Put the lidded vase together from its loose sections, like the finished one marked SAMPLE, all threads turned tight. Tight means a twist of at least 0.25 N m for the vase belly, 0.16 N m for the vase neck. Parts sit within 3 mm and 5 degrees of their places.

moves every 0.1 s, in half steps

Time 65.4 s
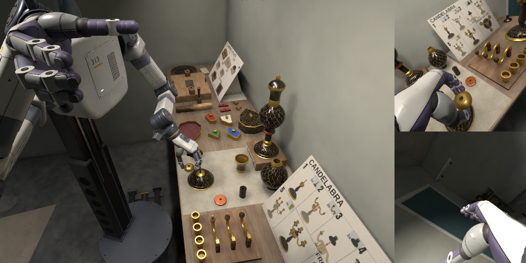C538 R476523313596498472472500404096t515488623i521606624m504606625r487607622l472604602e398586312 L485683426501597477402505519036t515479624i524428625m506428625r491459557l479459551e455653525

L549446572500474500500m500507498e511484537
L551486574502480500500
L547508564502486500500r500498499
L536516548500490500500
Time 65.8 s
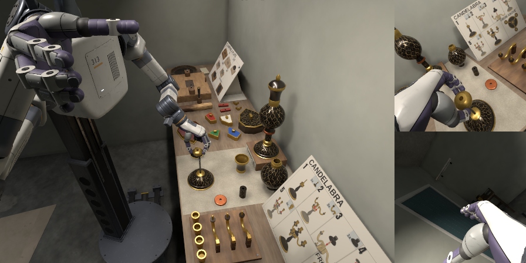C538 R476523313596498472472500404096t515488623i521606624m504606625r487607622l472604602e398586312 L495677439504597478400505505036t515479624i524427625m506428625r490458556l478458551e456650533

L525514532500494500500
L513508516500496500500
hold
hold
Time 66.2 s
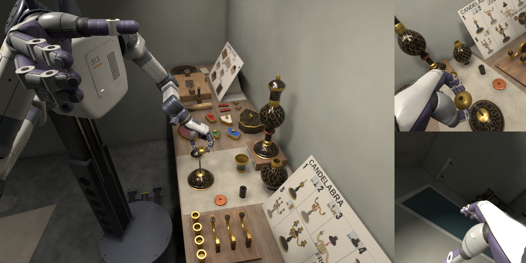C538 R476523313596498472472500404096t515488623i521606624m504606625r487607622l472604602e398586312 L498679444504597477400505502036t515479624i524427625m506428625r490457556l478458551e456648537

hold
L492504489
L484508479
L481514477
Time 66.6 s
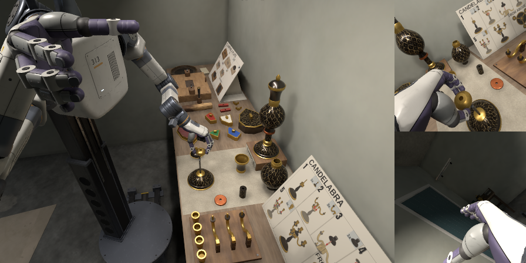C538 R476523313596498472472500404096t515488623i521606624m504606625r487607622l472604602e398586312 L496680441504597477400505502036t515479624i524427625m506428625r490457556l478458551e455649535

L487516484
L494516491
L499514496
L500512500e503496504
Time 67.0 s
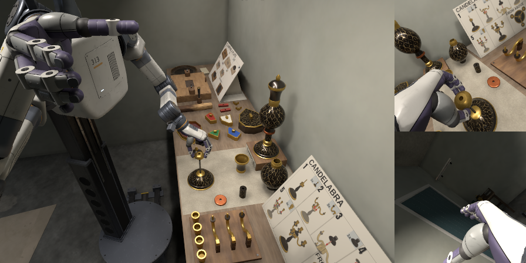C538 R476523313596498472472500404096t515488623i521606624m504606625r487607622l472604602e398586312 L495684439504597478400505502036t515479624i524427625m506428625r490457556l478458551e454651533

L500510502
L500506502
hold
hold
hold
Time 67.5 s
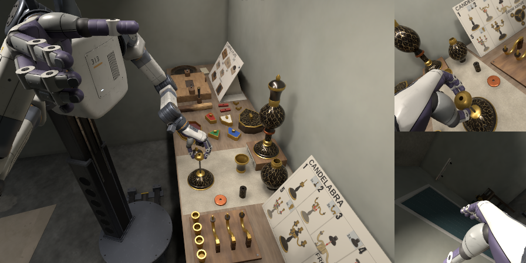C538 R476523313596498472472500404096t515488623i521606624m504606625r487607622l472604602e398586312 L495685440504597478400505502036t515479624i524427625m506428625r490457556l478458551e454650533

L500524500
L500550500
L498572500
L500576500
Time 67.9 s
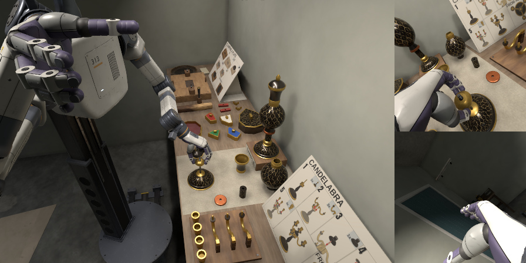C538 R476523313596498472472500404096t515488623i521606624m504606625r487607622l472604602e398586312 L495693440504597478400505502036t516479624i524427625m506428625r490457556l478458551e451651533

L500574500e487506498
L500564500e493506495
L498544500e495504497
L498528500
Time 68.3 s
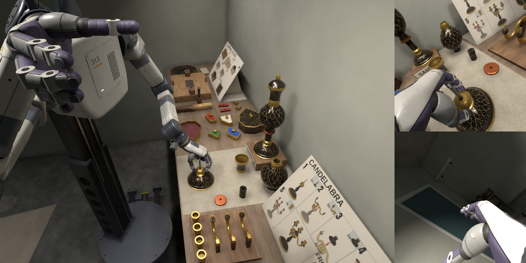C538 R476523313596498472472500404096t515488623i521606624m504606625r487607622l472604602e398586312 L495707440504597478400505502036t516479624i524427625m506428625r490457556l478458551e449653533

L500512500
hold
L500500500
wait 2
Lt501492498i500504499m500504499
Lt499500500i500501500m500501500
Lt500502500i500498500m500498500
Lt500504500i500496500m500496500
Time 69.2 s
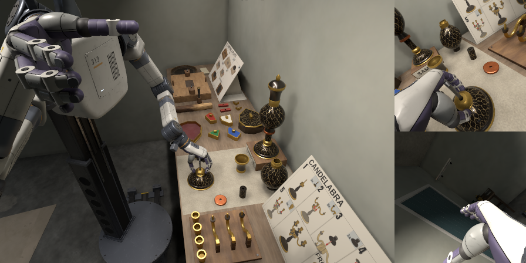C538 R476523313596498472472500404096t515488623i521606624m504606625r487607622l472604602e398586312 L495708440504597478400505502039t515481624i524426625m506427625r490457556l478458551e449653532

Lt500509500i500490500m500490500r500501502l500501501
Li500492500r500504503l501503503
Lr500501505l500502505
Lr500501503l500501503
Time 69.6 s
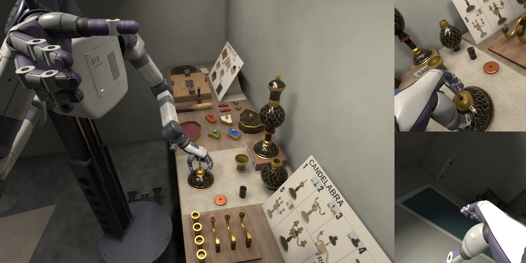C538 R476523313596498472472500404096t515488623i521606624m504606625r487607622l472604602e398586312 L495708440504597478400505502056t515488624i524418625m506418625r490460558l479460553e449653532

Lr500499505l500500502
Ll501500502
Lr500499503
Lr500500502l500500502
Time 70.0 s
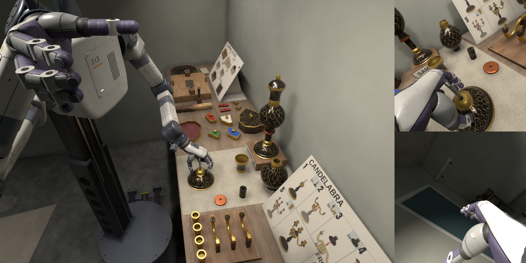C538 R476523313596498472472500404096t515488623i521606624m504606625r487607622l472604602e398586312 L495708440504597478400505502058t515490624i524417625m506417625r490459564l479461557e449653532

L500486500l500500502
L499462504
L510436490496500501500r500501501l500500502
L531422461492498502500
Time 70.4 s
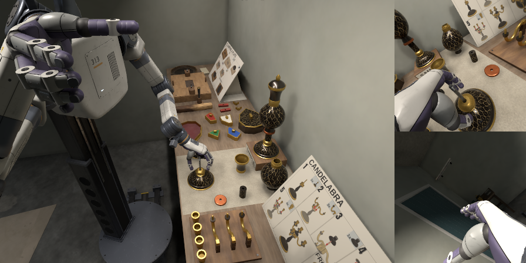C538 R476523313596498472472500404096t515488623i521606624m504606625r487607622l472604602e398586312 L495701440504597477400505502058t515490624i524417625m506417625r490459565l478461559e450652533

L556426430486496503500e546500444
L572446410484496503500e553498425
L593470413482496503500e551494425
L611488431480496504500e549488437
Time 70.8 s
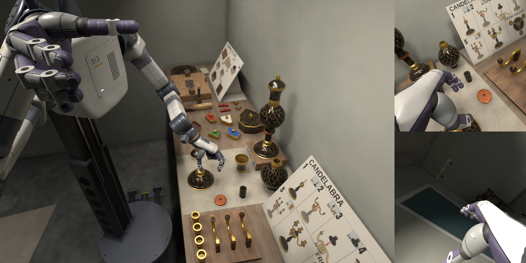C538 R476523313596498471471500404096t515488623i521606624m504606625r487607622l472604602e398586312 L509690424503594467400503499058t515490624i524417625m506417625r490460566l478461560e459652520

L626506465480496502500e547482460
L629522495480496502500e543478479
L614538510484496501500e532482486
L587552509486496501500e519488482
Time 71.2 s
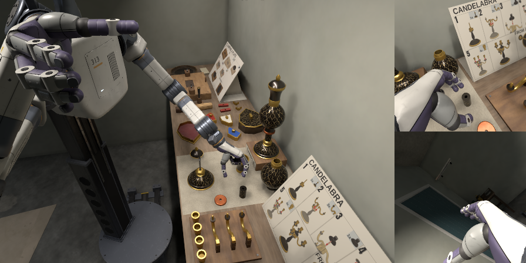C538 R476523313596498472472500404096t515488623i521606624m504606625r487607622l472604602e398586312 L533693419502590456400500496058t515490624i524417625m506417625r490460566l478461560e468648514

L551554502e508498478
L522546496496498499500e498502480
L507530495
hold
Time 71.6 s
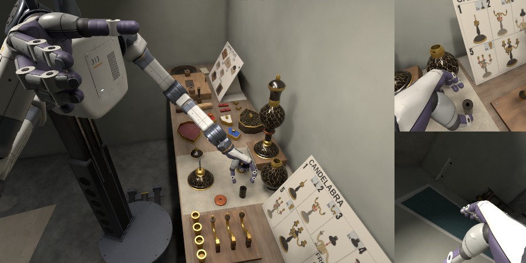C538 R476523313596498471471500404096t515488623i521606624m504606625r487607622l472604602e398586312 L540702418502588452400500495058t515490624i524417625m506417625r490460566l478461560e469648510

hold
hold
hold
L500518498t500494500i500505500m500506500
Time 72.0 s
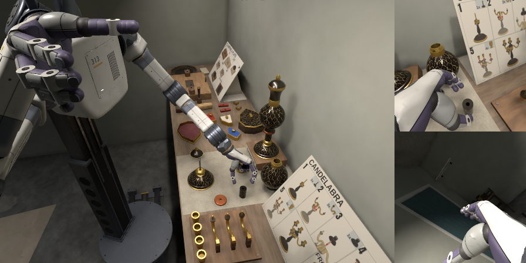C538 R476523313596498472472500404096t515488623i521606624m504606625r487607622l472604602e398586312 L540702418503588452400500495058t515490624i524417625m506417625r490460566l478461560e468648509

L499534494m500510500
L498544490i500505500m500505500
L500542490t499496500i500505500m500505500
L500536492t499496500i500505500
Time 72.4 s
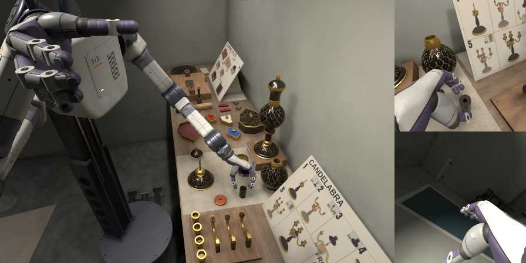C538 R476523313596498471471500404096t515488623i521606624m504606625r487607622l472604602e398586312 L540710417503588452400500495045t515484624i524423625m506425625r490460566l478461560e467649505

L501526496t500496500
L499514496t500499500i500501500
Lt501494499i499503499m500503499r500500499l501500499
Lt500498500i500501500m500501500r499500500l501500500
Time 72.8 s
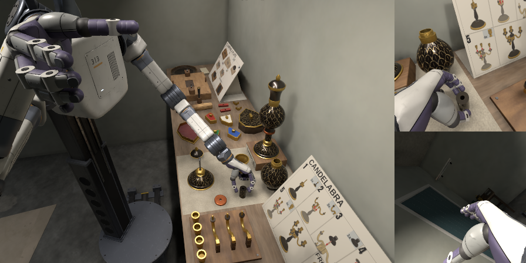C538 R476523313596498472472500404096t515488623i521606624m504606625r487607622l472604602e398586312 L540713416503588452400500495037t515480624i524427625m506428625r490460566l478461560e466649503

Lt500492499i500504500m500504500r500500498l500500498
Lt500501501i500499501m500498501r500500501l500500501
Lt500497500i500504500m500504500r500500501
Lt500498500i500505500m500504500l500500501
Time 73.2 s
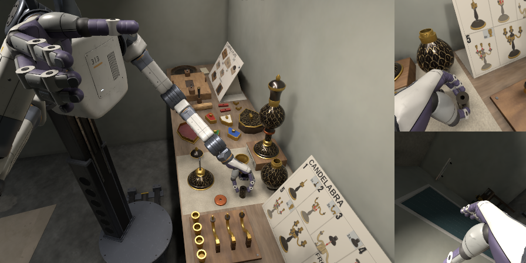C538 R476523313596498472472500404096t515488623i521606624m504606625r487607622l472604602e398586312 L540713416503588452400500495032t515476624i524429625m506429625r490460565l479461559e466649503

Lt500496500m500505500
Lt500497500i500505500m500505500
Lt500501500i500501500m500500501
Lt500495499i499503499m500502499r500500499l501500499
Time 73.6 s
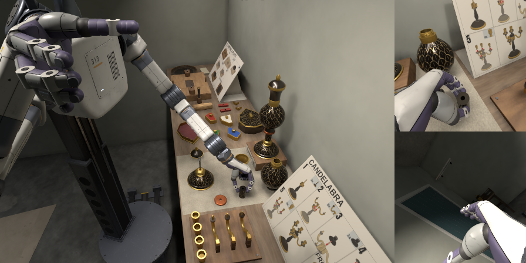C538 R476523313596498472472500404096t515488623i521606624m504606625r487607622l472604602e398586312 L540713416503588452400500495026t515475624i524434626m506434626r490460566l478461560e466649503

Lt501487497i499505499m500505498r500500497l501500497
Lt501483496i499507498m500507497
L500488500i499507498r500500497l501500497
L500466502t502484495i499510497m499508497r500500497l501500497
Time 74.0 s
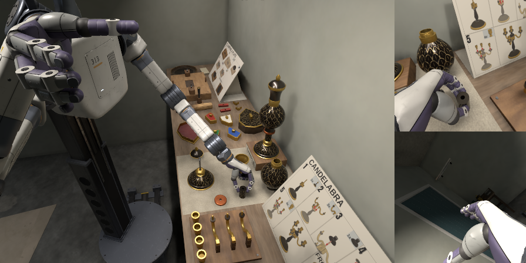C538 R476523313596498472472500404096t515488623i521606624m504606625r487607622l472604602e398586312 L540713416503588452400500495022t515472624i524434625m506435625r490460563l479461557e467649503

L490436512498498500500e506498540
L469412530498496500500r500500497l500500498e497500568
L443408552500496500500t502485496r500499497l500500498
L422416570500494500500
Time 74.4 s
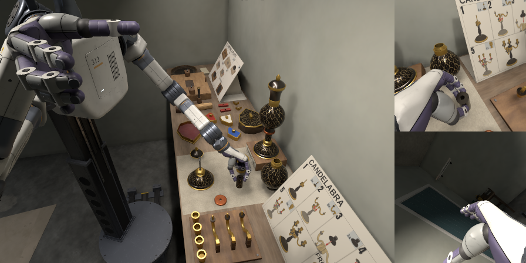C538 R476523313596498472472500404096t515488623i521606624m504606625r487607622l472604602e398586312 L535698421504587452400500493021t515472624i524434625m506436625r490460559l479461554e465649515

L407426577500494502500r500499498l500499498
L400430574500494502500e449500594
L401434566500494500500e453496583
L408438559500494500500r500499499l500499499e455494570
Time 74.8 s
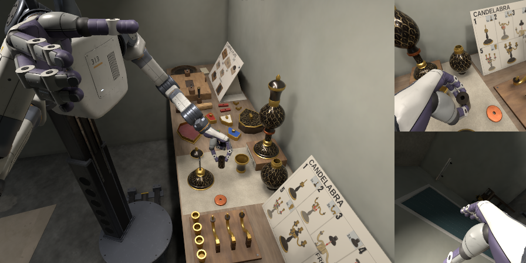C538 R476523313596498472472500404096t515488623i521606624m504606625r487607622l472604602e398586312 L516684436506588452401500488022t515472624i524435625m505436625r490459558l479460552e456650533

L418446549e460492557
L432456540500496500500e468492543
L448468528r499499499l500499499
L467478519
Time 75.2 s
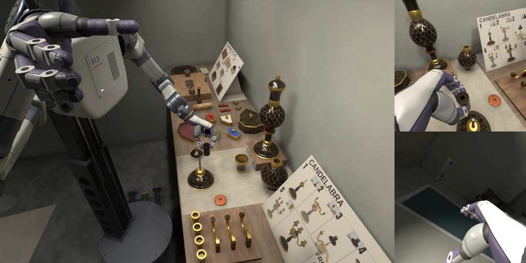C538 R476523313596498472472500404096t515488623i521606624m504606625r487607622l472604602e398586312 L502675444508588452401501485022t515472624i524435625m505436625r490458557l478459551e449649542

L483488509
L493496503
hold
hold
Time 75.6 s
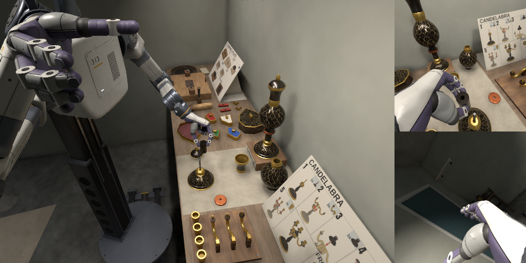C538 R476523313596498472472500404096t515488623i521606624m504606625r487607622l472604602e398586312 L500673446507588452401500485022t515472624i524435625m505436625r490458556l478458551e448648544

hold
L489502488502500502500
L479504474506500501500
L475510468508500498500
L481514473508500498500
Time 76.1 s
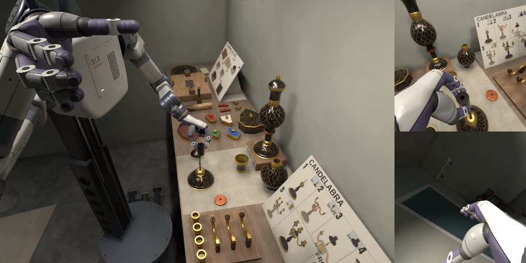C538 R476523313596498471471500404096t515488623i521606624m504606625r487607622l472604602e398586312 L496674442507589455401501485022t515472624i524435625m505436625r490458556l478458551e447651539

L489518486
L495516497502500500500
L498516502
L500512500
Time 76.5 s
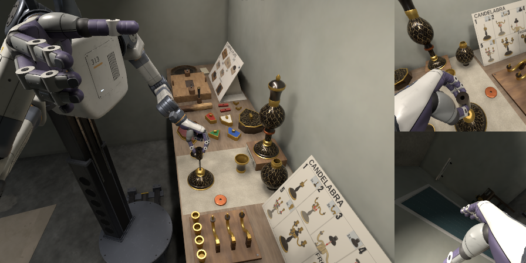C538 R476523313596498472472500404096t515488623i521606624m504606625r487607622l472604602e398586312 L495678440508590457401501485022t515472624i524435625m505436625r490458556l478458551e446652537

L500508500
hold
L500500500t503484496i498510497m501507498r500499500
hold
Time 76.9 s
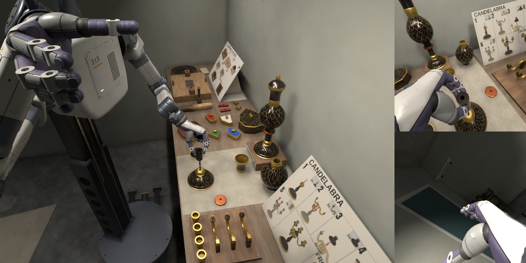C538 R476523313596498472472500404096t515488623i521606624m504606625r487607622l472604602e398586312 L495679440508590457401501486022t515472624i524435625m506436625r490457556l478458551e445652537

hold
L500518500e501498504
L500538500e495498505
L500556500e489502504
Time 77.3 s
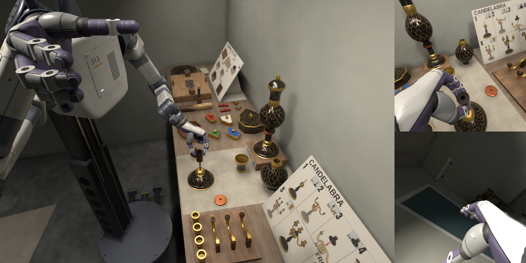C538 R476523313596498472472500404096t515488623i521606624m504606625r487607622l472604602e398586312 L495682440508590457401502485022t515472624i524435625m507436625r490457556l478458551e445652537

L500562500e486504503
L498558500e488504500
L498546500
L500530500
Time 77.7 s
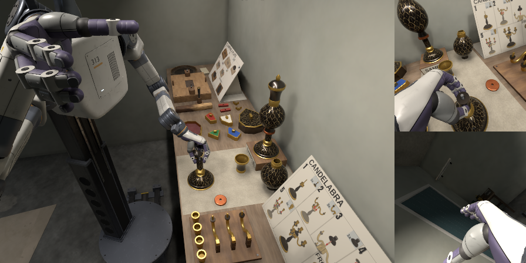C538 R476523313596498472472500404096t515488623i521606624m504606625r487607622l472604602e398586312 L495693440508590457401501486022t515472624i524435625m507436625r490457556l478458551e443653538

L500520500
L500510500
hold
hold
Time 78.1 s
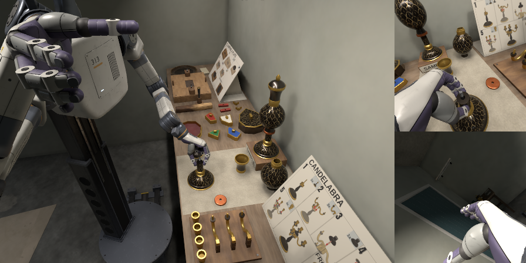C538 R476523313596498472472500404096t515488623i521606624m504606625r487607622l472604602e398586312 L495696440508590457401502486022t516472624i524435625m507436625r490457556l478458551e442653537

Lt502488497i499508498m499505498
L500500500t500496499i500503499m500502499
Lt500501500i500499500m500499500
Lt500503500i500497500m501496500
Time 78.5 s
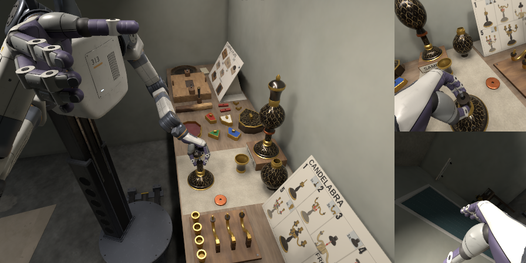C538 R476523313596498472472500404096t515488623i521606624m504606625r487607622l472604602e398586312 L495696440508590457401501485024t515473624i524433625m507435625r490457556l478458551e442653537

Lt500505500i500495500m500495500
Lt500517500i500484500m500481500r500502503l501502504
Lt500523500i500477500m500476500r500501503l500501503
Lr500502506l501502506
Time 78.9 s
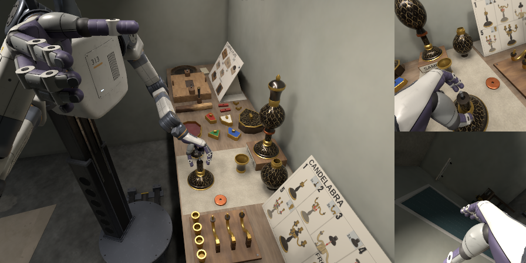C538 R476523313596498472472500404096t515488623i521606624m504606625r487607622l472604602e398586312 L495696440508590457401501486064t515492625i524414626m507414625r490458559l478459554e442653537

Ll500501503
Lt500503500r500500502l500500503
Lm499499500r500500502l500500502
Lr500500502
hold
Lr500500502l501500501
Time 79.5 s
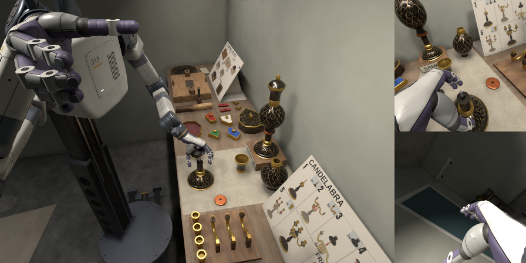C538 R476523313596498472472500404096t515488623i521606624m504606625r487607622l472604602e398586312 L495696440508590457401501485075t515498624i524409625m506408625r490459564l478461558e442653537

L500494500l501500501
L499474506
L503454504504502499500r500501501
L519454474513508502500
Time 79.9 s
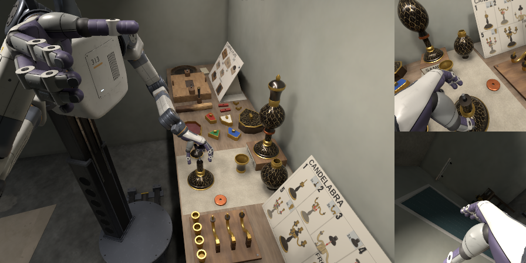C538 R476523313596498472472500404096t515488623i521606624m504606625r487607622l472604602e398586312 L495691441508590458401502486075t515498624i524409625m506408625r490459566l479461559e443653538

L542470435523516504500e572504419
L560506403533522504500e589502383
L568536389539526503500e587494363
L568556387539526501500e574486357
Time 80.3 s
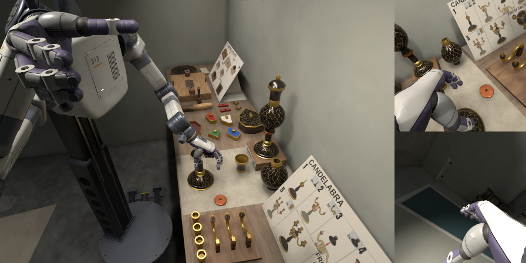C538 R476523313596498471471500404096t515488623i521606624m504606625r487607622l472604602e398586312 L505692425501597476400501500075t515498624i524408625m506408625r490460566l479461559e458653517

L564558398536524499500e559476366
L549564425530520496500e538476393
L532568453522516496500
L514560479512510498500
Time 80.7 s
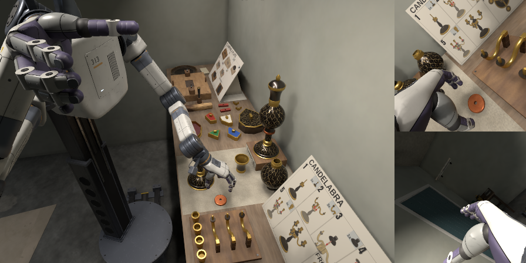C538 R476523313596498471471500404096t515488623i521606624m504606625r487607622l472604602e398586312 L515704410501600498401501514075t515498624i524408625m506408625r490460566l479461559e466649495

L505542493506504499500
L500522500
hold
hold
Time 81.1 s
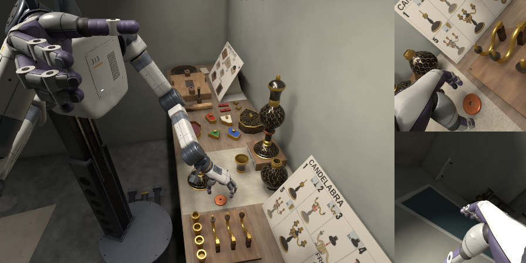C538 R476523313596498472472500404096t515488623i521606624m504606625r487607622l472604602e398586312 L516709409501600500401501516075t515498624i524408625m506408625r490460566l479461559e466649492

hold
L502518502t500495500i500505500m500505500
L502536502
L500548502
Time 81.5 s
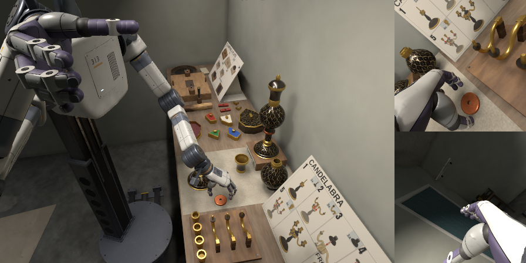C538 R476523313596498472472500404096t515488623i521606624m504606625r487607622l472604602e398586312 L516714409501600500401501516066t515494625i524413625m506413625r490460566l479461559e465649492

L498546500t500496500i500502500m500502500r500500499
L500536500t499500500i500501500m501500500r500499500
L500524498t499500500
L500512500
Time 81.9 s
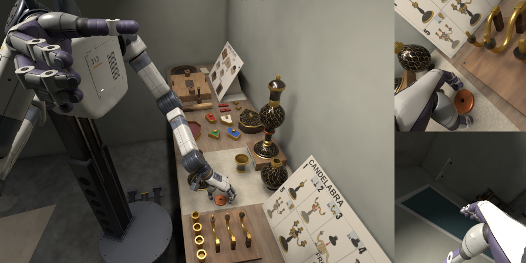C538 R476523313596498472472500404096t515488623i521606624m504606625r487607622l472604602e398586312 L516720409501600500401501516064t514493624i524414625m507413625r490459566l479461559e463649489

Lt501500500
Lm499500500
L500508502
hold
Lt501495500i500505500m500505500
hold
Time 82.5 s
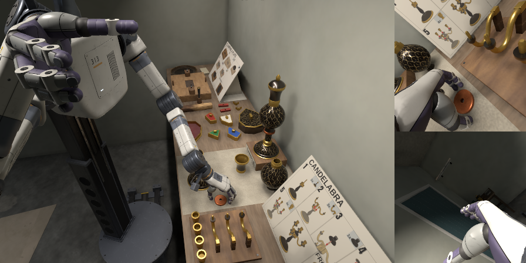C538 R476523313596498472472500404096t515488623i521606624m504606625r487607622l472604602e398586312 L516720409501600500401501516064t514493624i524414625m506413625r490459566l479461559e463649489

Li500505500
Lt501495500i500505500m500505500
Lt501494500i500505500m500505500
Lt501499500i500505500m500505500
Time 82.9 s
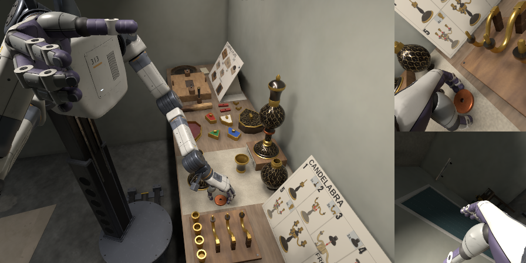C538 R475523313596498472472500404096t515488623i521606624m504606625r487607622l472604602e398586312 L516720409501600500401501516056t514492624i524421625m506420625r490459566l479461559e463649489

Li500505500m500505500
Li500505500m500505500
Li500505500m500499500
Li500506500
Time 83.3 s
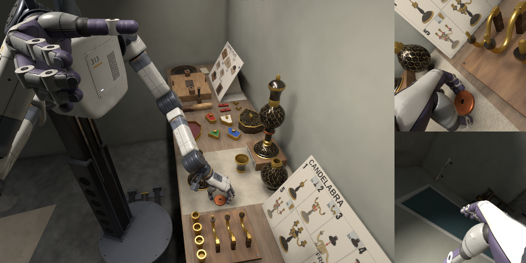C538 R476523313596498472472500404096t515488623i521606624m504606625r487607622l472604602e398586312 L516720409501600500401501516053t514492624i524424626m506424625r490459566l479461559e463649489

hold
Li500506499
Lt501493500i499504499m500503500
Lt502484500i499506499m500507499r500500497l500500498
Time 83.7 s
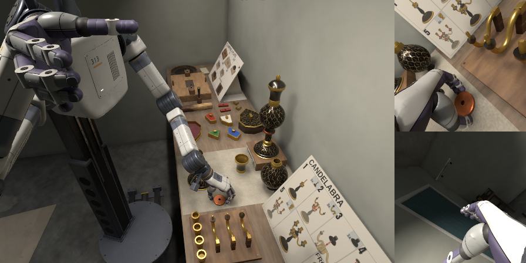C538 R476523313596498472472500404096t515488623i521606624m504606625r487607622l472604602e398586312 L516720409501600500401501516052t514492624i524428625m506422625r490459566l479461559e463649489

Lt502476498i499508498m500510498
Lt502476497i499509498m500508498r500500497l501500497
L503498504t502476497i498513498m500509498r500500497
L503478504i498514497r500500497l501499498
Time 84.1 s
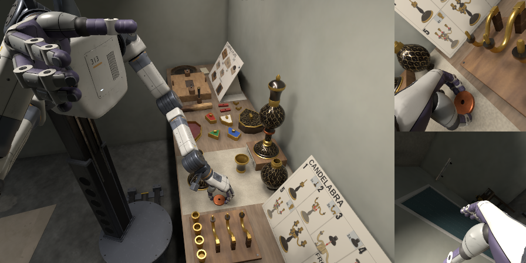C538 R475523313596498472472500404096t515488623i521606624m504606625r487607622l472604602e398586312 L516720409500600500401500516046t514488624i524428625m506427625r490459562l479460556e463649489

L500446510500502498500r500500497l500500498e514498532
L492410522500504498500r500500497l500500498e521496553
L484394542500508500500e522496573
L477390560500510500500r500499497l500499498e516494584
